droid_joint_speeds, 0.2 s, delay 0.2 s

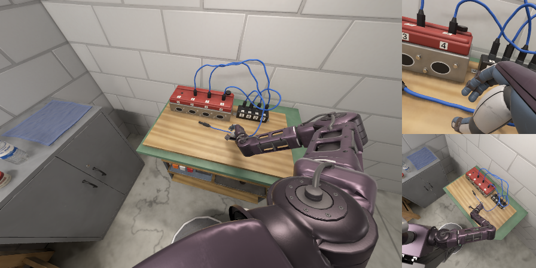R joints 58 73 -110 109 -18 -58 160, 459 -369 70, 55 15 -82, 59 -76 26, 31, tips 13 18 104, 20 61 106, 5 61 105, -8 33 56, -18 32 50. Torso joints 790. Base. Head -25 52. Camera 116 -37 644, 55 -26 -79, -43 -90 0

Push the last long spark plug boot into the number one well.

[-0.03, 0.03, 0.00, 0.01, -0.07, 0.01, 0.08, 0.61, 0.000, 0.000, 0.000, 0.000, 0.000, 0.000, 0.000, 0.000, 0.000, 0.000, 0.000, 0.000, 0.000, 0.000, 0.000, 0.000, 0.202, 0.104, 0.00, 0.00, 0.00]
